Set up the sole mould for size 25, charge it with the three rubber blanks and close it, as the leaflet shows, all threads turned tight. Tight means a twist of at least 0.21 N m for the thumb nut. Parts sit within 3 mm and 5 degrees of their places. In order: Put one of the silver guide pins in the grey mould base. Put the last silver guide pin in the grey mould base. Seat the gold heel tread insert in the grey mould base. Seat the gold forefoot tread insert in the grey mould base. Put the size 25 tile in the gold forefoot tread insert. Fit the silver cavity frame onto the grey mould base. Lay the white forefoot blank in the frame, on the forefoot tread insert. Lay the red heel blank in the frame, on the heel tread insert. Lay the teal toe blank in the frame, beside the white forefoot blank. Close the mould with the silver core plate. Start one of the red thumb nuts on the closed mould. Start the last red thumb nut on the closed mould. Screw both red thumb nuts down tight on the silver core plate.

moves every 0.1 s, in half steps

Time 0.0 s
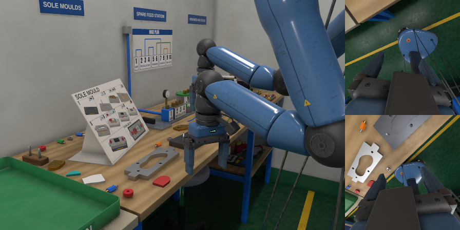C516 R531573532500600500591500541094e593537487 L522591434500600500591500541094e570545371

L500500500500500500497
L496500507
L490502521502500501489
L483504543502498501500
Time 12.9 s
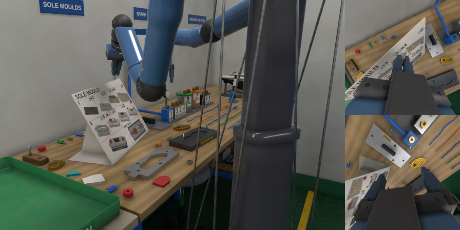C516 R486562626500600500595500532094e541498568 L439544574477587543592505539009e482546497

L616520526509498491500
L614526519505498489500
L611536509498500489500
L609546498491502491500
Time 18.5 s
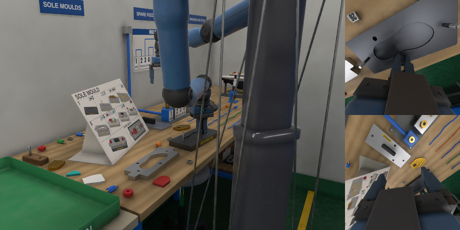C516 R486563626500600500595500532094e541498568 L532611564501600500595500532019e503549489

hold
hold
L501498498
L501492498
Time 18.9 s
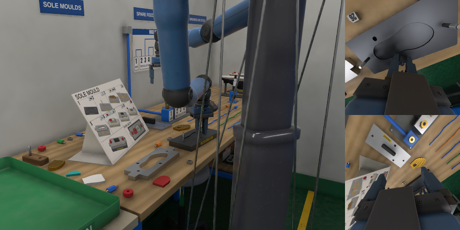C516 R486563626500600500595500532094e541498568 L532611564501600500595500532021e503549489

L501484498
L500474500
L500466500
L496460499
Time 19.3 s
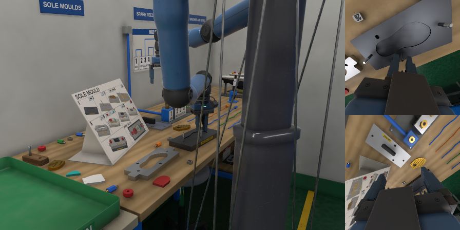C516 R486563626500600500595500532094e541498568 L532606564501600500595499532021e503549489

L485456497502500501500
L466456496508498503500
L447454495512496504503
L425448491514496505500
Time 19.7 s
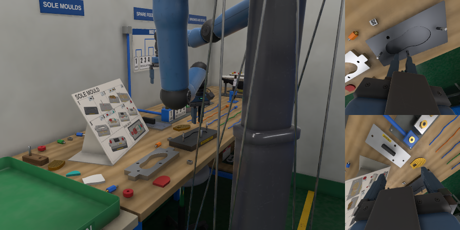C516 R486563626500600500595500532094e541498568 L525596563499600505594499533021e501550485

L409442490517496507500
L399438490519496508500
L398436489519496508505
L395436490520496509500
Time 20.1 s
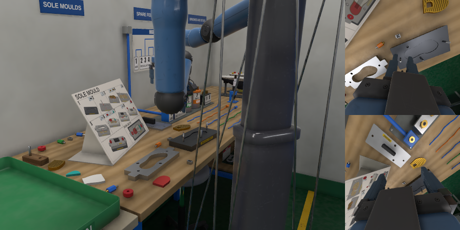C516 R485563625500600500595500532094e541498568 L504582561494598519593499536026e497551475

L393436488520494509500
L394438487518494510500
L393440486515496510500
L391448482511498512500
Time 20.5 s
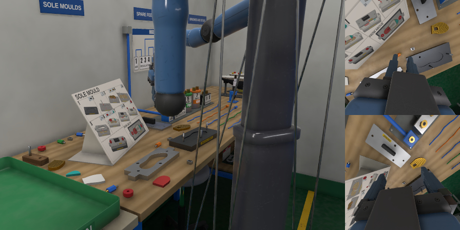C516 R486562626500600500595500532094e541498568 L480568558487594532592499539026e497551469

L390454476506498512504
L386460471501498513500
L383466469497498515505
L382470466495500514500
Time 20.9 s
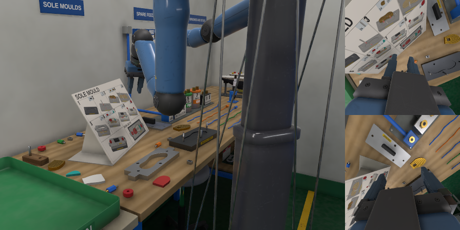C516 R486563626500600500595500532094e541498568 L456559551478592533591507540031e497551472

L382470466495500514500
L383470464494498515500
L383470464494500515500
L382472466494500513500
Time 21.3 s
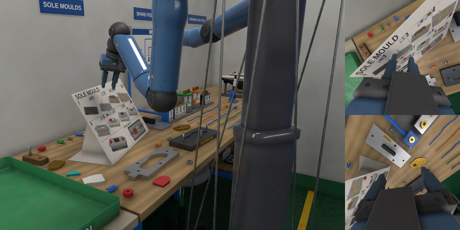C516 R486563626500600500595500532094e541498568 L433554544470591530590516540031e490550480

L380474465494500513503
L382484466493502510500
L384496470491506506500
L385512473488510504500
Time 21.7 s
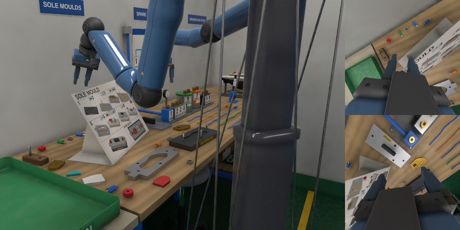C516 R486563626500600500595500532094e541498568 L405549536465590526590525536031e477548486

L388528475487512501500
L395544475486512495500
L405558472486510492500
L418572467485506490500
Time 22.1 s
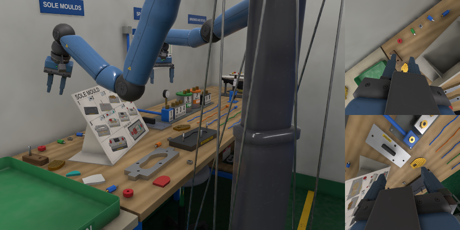C516 R485563626500600500595500532094e541498568 L382559530470593520593525526034e463543488

L432584464484502484500
L447594460485498482500
L458604458488494479500
L464606457487490476500
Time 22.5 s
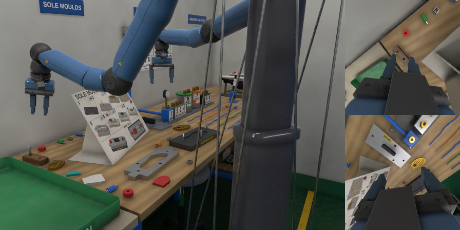C516 R485563626500600500595500532094e541498568 L370579521483598509596514524034e453538488

L466602459488490479500
L471588465491490481500
L478572472493492485500
L485548482494496491500
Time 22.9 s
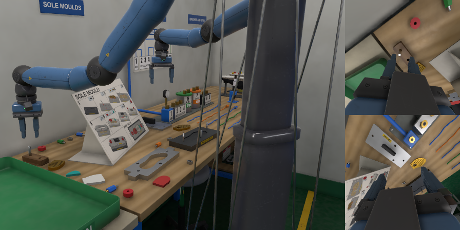C516 R485563626500600500595500532094e541498568 L363599513498600501595502531034e441529489

L492528490496498495500
L498510496500498497500
hold
hold
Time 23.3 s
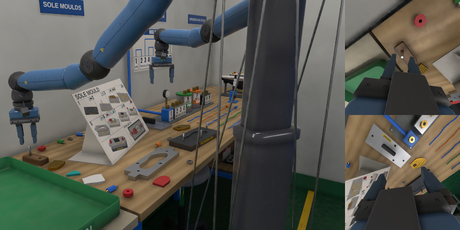C516 R486563626500600500595500532094e541498568 L362602512501600500595499532034e437526490

hold
L500510500
L500520500499500502500
L500528500
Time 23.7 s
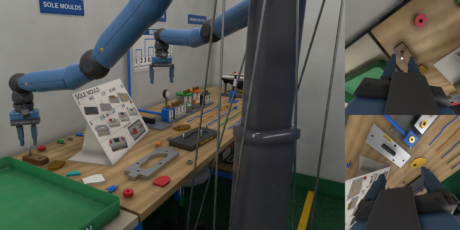C516 R486563626500600500595500532094e541498568 L362605512500600500595500532034e436525490

L502534501
L500528500
L501518498
L501510498
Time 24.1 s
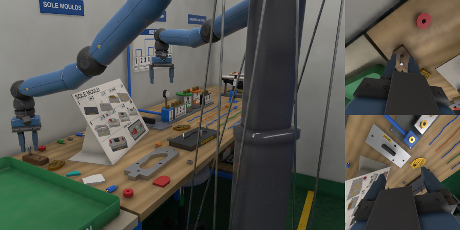C516 R485563626500600500595500532094e541498568 L362610512500600500595500532034e434523491

hold
hold
L500498500500500500466
hold
hold
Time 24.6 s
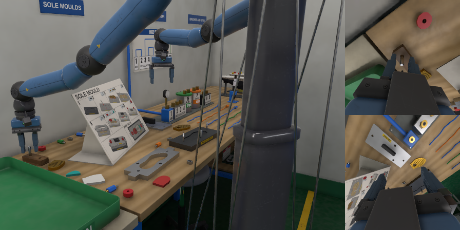C516 R486563626500600500595500532094e541498568 L362611512500600500595500532029e433522491

hold
hold
hold
hold
hold
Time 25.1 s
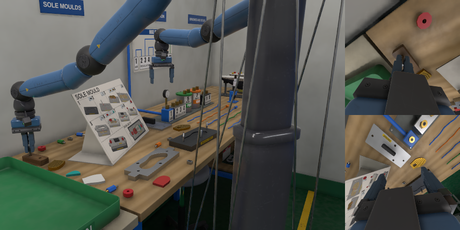C516 R486563626500600500595500532094e541498568 L362611512500600500595500532009e433522491

L501492498
L501482498
L500466500
L502452501
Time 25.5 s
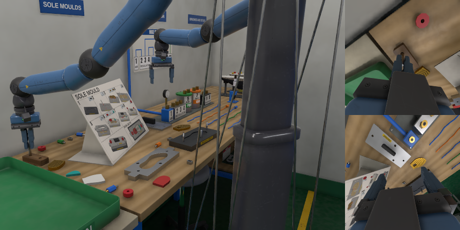C516 R485563626500600500595500532094e541498568 L362606512500600500595500532009e436525490

L508434506503498502500
L518422510507496505500
L530414516510494507500
L542410524515494510500
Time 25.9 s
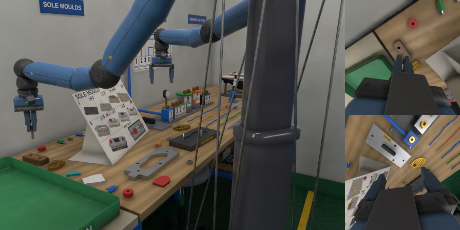C516 R485563626500600500595500532094e541498568 L367588515495600505594503535009e445533488

L553408532518490515500
L561408538522486521500
L566408542524486522500
L568408543524486522500
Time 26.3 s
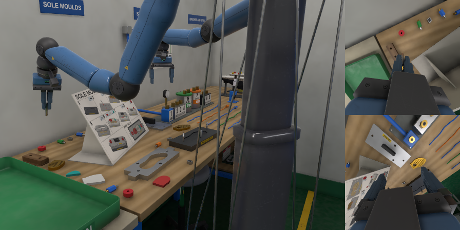C516 R486563626500600500595500532094e541498568 L380568523478595520588511545009e460542485

L568408543524484522500
L568410543522484521500
L571414548522484518500
L575422550521484515500
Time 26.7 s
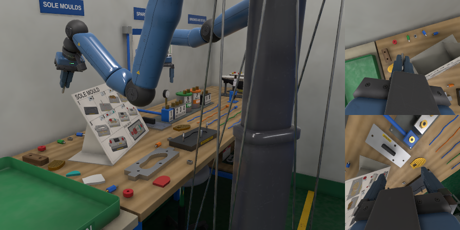C516 R486562626500600500595500532094e541498568 L396549533460586531580516558009e473547484

L580434556521484512500
L584448561519486508500
L591468562514494500500
L596490558512502494500
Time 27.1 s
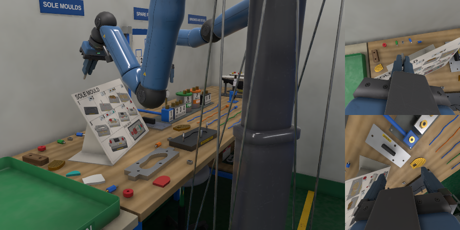C516 R486563626500600500595500532094e541498568 L415539546455580538574511566009e482549485

L598516552505512486500
L597538546498518482500
L594560540493520478500
L591578534487522476500
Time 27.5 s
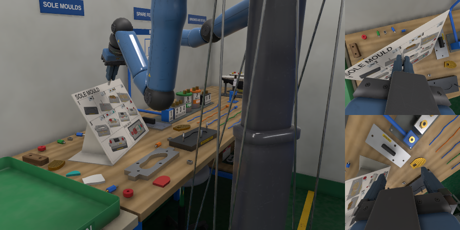C516 R486563626500600500595500532094e541498568 L436549555471587541583502556009e489550483

L583588534481520479500
L578592535477516484500
L577592537476514486500
L575592536476512486500
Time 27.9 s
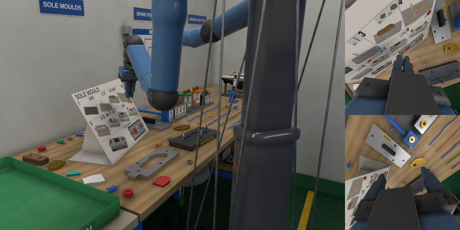C516 R486563626500600500595500532094e541498568 L454569563486595527589500546009e492550483

L572588533478512487500
L570584532478512487500
L561574528480510491500
L548558522483508493500
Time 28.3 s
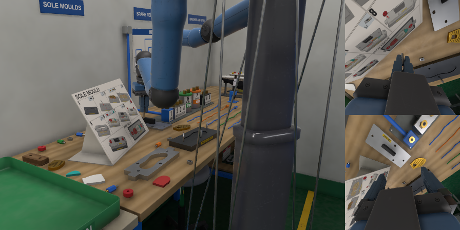C516 R486563626500600500595500532094e541498568 L468587570496599511592500538009e492549488

L533538516489506495500
L520524509495502497500
L510510502
hold
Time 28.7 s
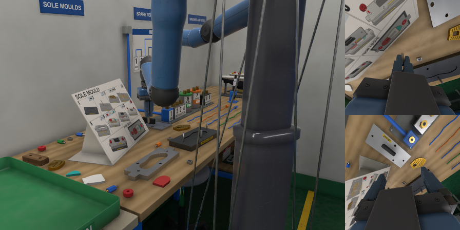C516 R486563626500600500595500532094e541498568 L472592572498600507593499537009e492549491

hold
hold
L500500500498500499500 B499500501
B492496511
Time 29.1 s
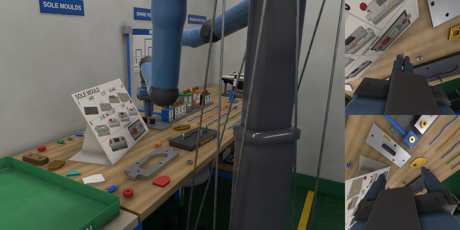C516 R485563625500600500595500532094e541498568 L472592571498600507593499537009e492549491

L500498500 B479489529
B467482545
B461479551
B463481547
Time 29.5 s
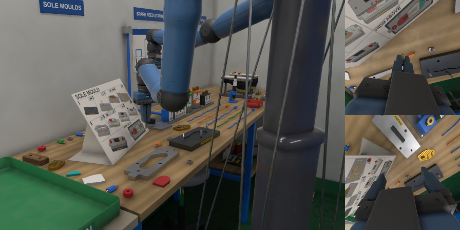C516 R477563604500600500589500545094e540498557 L471592549498600506587499549009e501549475

B473487535
B488494517
hold
hold
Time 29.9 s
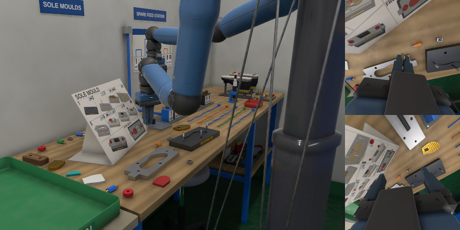C516 R477562595500600501587500549094e541498549 L473591540497600507585499553009e507549465

hold
hold
hold
hold
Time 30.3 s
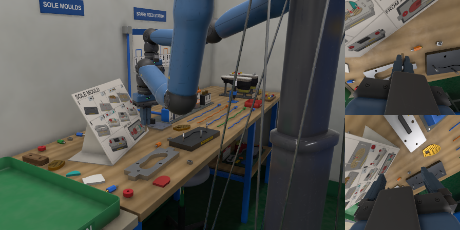C516 R475563597500600500587500549094e540498550 L472592541497600506585499553009e506549466

hold
hold
hold
L507504513 B500500500
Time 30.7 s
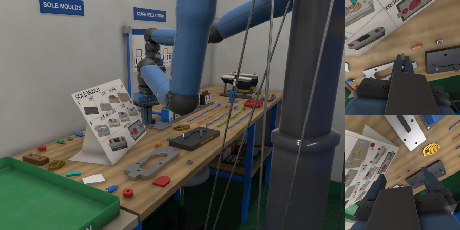C516 R476562596500600500587500549094e540498550 L472592541497600506585499553009e506549465

L525500517499502499500
L552498528499504499500
L574500542497506500500
L587502558496506499500
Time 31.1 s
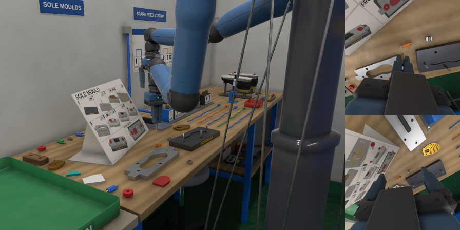C516 R476562596500600500587500549094e540498550 L485592549498600504586500550009e508548470

L594504568494506497500
L594506570496508496500
L590506566497508497500
L574504550497506497500
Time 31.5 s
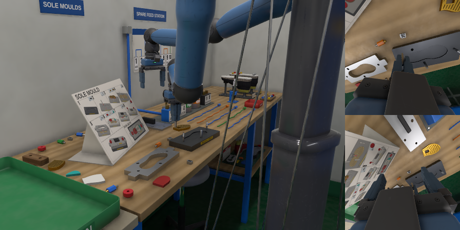C516 R475563596500600500587500549094e540498550 L503594562499600501589500546009e511544482

L555506533499504499500
L532514519
L514524509
L504534501
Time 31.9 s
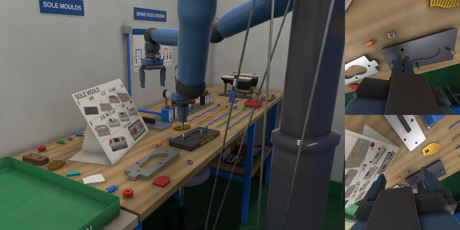C516 R476562596500600500587500549094e540498550 L511598567500600500589500545009e514542488

L500538500
L499532499
L499520499
L500508500
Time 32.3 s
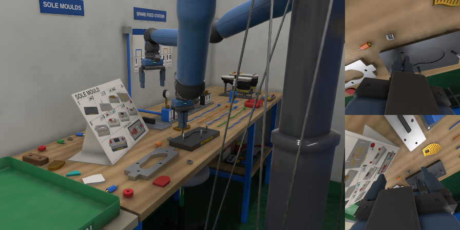C516 R475563596500600500587500549094e540498550 L511604567500600500589500545009e514542487

hold
hold
hold
L501500499
L503504497497500500500
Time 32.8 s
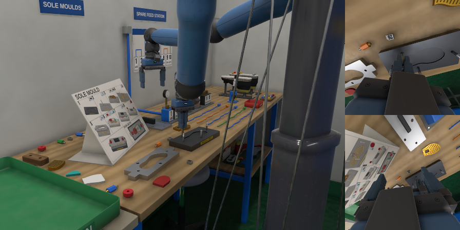C516 R476563596500600500587500549094e540498550 L511604567500600500589500545009e514542487

L504506493
L503506494
L501506499
L501508499
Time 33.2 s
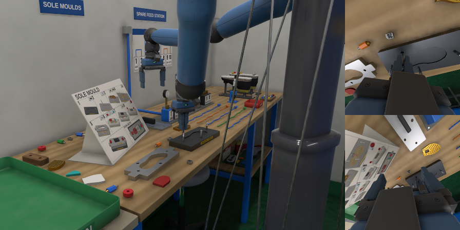C516 R476563596500600500587500549094e540498550 L512606566500600499590500545009e514542487

L500508500
L500510500
L500510500
L501510499
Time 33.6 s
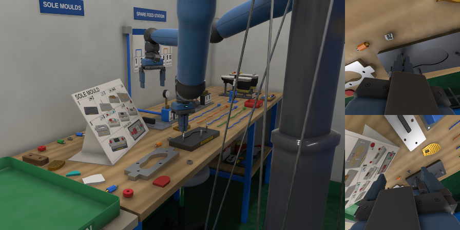C516 R475563596500600500587500549094e540498550 L511608567500600499589501545009e514542488

L501508499
L501508499
L501508499
L501508499
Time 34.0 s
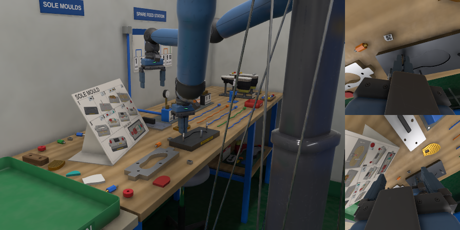C516 R475563596500600500587500549094e540498550 L511610567500600499589501545009e514541488

L501508499
L501506499
hold
hold
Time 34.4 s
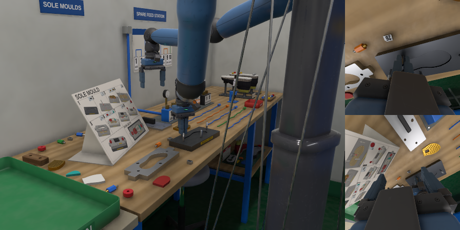C516 R476562596500600500587500549094e540498550 L511611567500600499589501545009e514541488

hold
L500500500500500500500
hold
hold
hold
L500500500500500500512
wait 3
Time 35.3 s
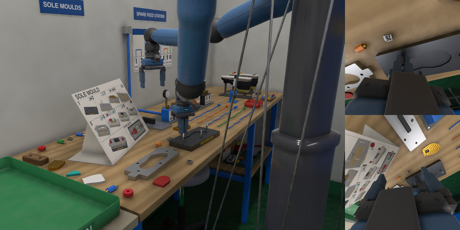C516 R476563596500600500587500549094e540498550 L511611567500600499590501545016e514541488

hold
hold
L500498500
L501492499
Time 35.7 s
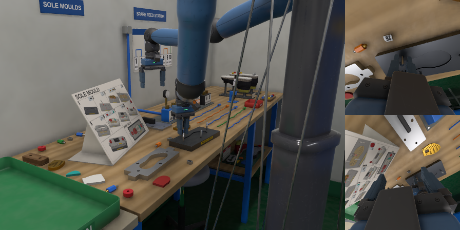C516 R476563596500600500587500549094e540498550 L511611567500600499590501545021e514541488

L503484497
L501476499
L499470499500502500500
L497466494500504500500
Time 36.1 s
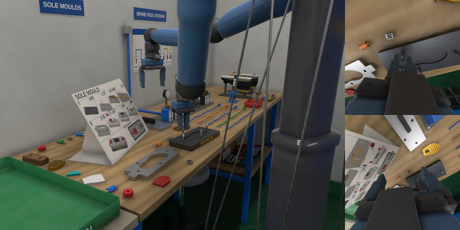C516 R476563596500600500587500549094e540498550 L511605566500600499590501544021e514542487

L492466483500508500505
L483474466500516500500
L472484449500526500513
L461490426499538499500
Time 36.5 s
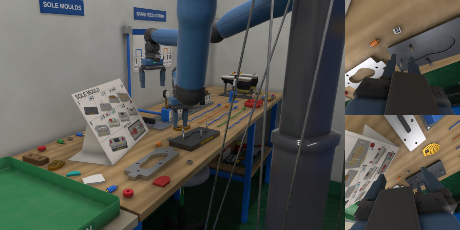C516 R476563596500600500587500549094e540498550 L507600557500600500596500529034e513545480

L452494410499548499508
L447498400500554500500
L445498395500556500509
L443498393500556500500
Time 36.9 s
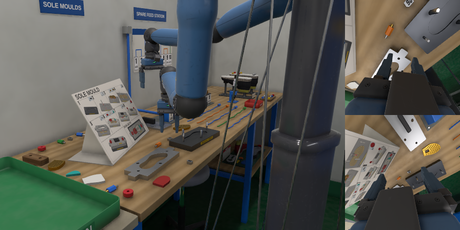C516 R475563596500600500587500549094e540498550 L496599538501600500600499493050e512550460

L442498395499556501508
L439498397499554501500
L432500402499550501507
L425500409500542500500
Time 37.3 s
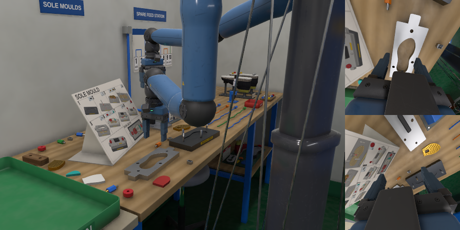C516 R476562596500600500587500549094e540498550 L481599513500600500587499451066e516551444

L416498417500536500505
L406498427499530501500
L399500434499524501505
L395500438499520501500
